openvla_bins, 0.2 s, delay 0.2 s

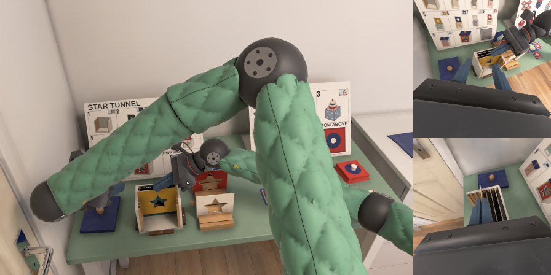R -150 151 1049, -83 50 24, -15 -61 78, 1. L -252 124 902, 31 -3 95, 93 23 -29, 48. Base. Camera 1719, 0 -79 -61

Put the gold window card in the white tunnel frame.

128 129 129 128 128 128 43 128 128 128 128 128 128 111 128 128 128
